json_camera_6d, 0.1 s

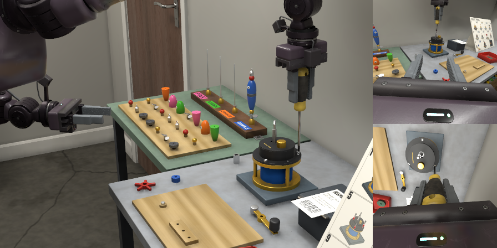R 258 -65 1403, 4 93 36, 85 -22 48, 33. L -208 -22 1540, 98 4 -20, -20 37 -91, 49. Base. Camera 693, -4 -93 -36
{"right": {"position": [0.258, -0.065, 1.403], "rotation": [-0.527, -0.285, 0.801, 0.849, -0.219, 0.480], "gripper": 0.033}, "left": {"position": [-0.208, -0.022, 1.540], "rotation": [-0.043, -0.930, -0.366, -0.203, 0.367, -0.908], "gripper": 0.049}, "base": [0.000, 0.000, 0.000]}

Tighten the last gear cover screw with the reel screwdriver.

{"right": {"position": [0.258, -0.062, 1.404], "rotation": [-0.339, -0.324, 0.883, 0.940, -0.153, 0.304], "gripper": 0.000}, "left": {"position": [-0.208, -0.022, 1.540], "rotation": [-0.043, -0.930, -0.365, -0.203, 0.366, -0.908], "gripper": 0.049}, "base": [0.000, 0.000, 0.000]}
